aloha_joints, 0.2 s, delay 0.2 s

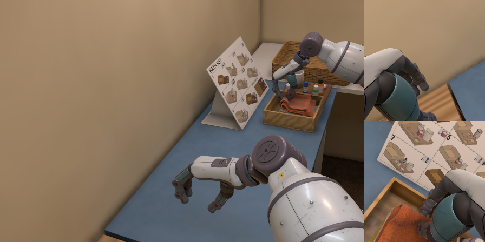R joints 22 47 16 102 47 -82 2, 597 -595 894, -14 1 -99, 99 -7 -14, 4, tips 22 47 151, 30 71 154, 6 70 153. L joints 56 71 -43 135 26 -67 64, 637 292 1054, 34 1 -94, -94 0 -34, 46, tips 21 -25 153, 30 -91 155, 6 -91 154. Torso joints 501. Camera 343 943 1693, 38 -77 -50, -91 -40 -8
[0.985, 1.240, -0.754, 2.350, 0.453, -1.165, 1.112, 0.38, 0.021, -0.025, 0.153, 0.030, -0.091, 0.155, 0.006, -0.091, 0.154, 0.376, 0.824, 0.280, 1.780, 0.827, -1.437, 0.038, 0.03, 0.022, 0.047, 0.151, 0.030, 0.071, 0.154, 0.006, 0.070, 0.153, 0.501]

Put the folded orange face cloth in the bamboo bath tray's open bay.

[0.985, 1.240, -0.754, 2.350, 0.453, -1.165, 1.113, 0.39, 0.021, -0.025, 0.153, 0.030, -0.091, 0.155, 0.006, -0.091, 0.154, 0.375, 0.824, 0.280, 1.781, 0.827, -1.437, 0.038, 0.28, 0.021, 0.028, 0.154, 0.030, 0.089, 0.155, 0.006, 0.089, 0.155, 0.501]
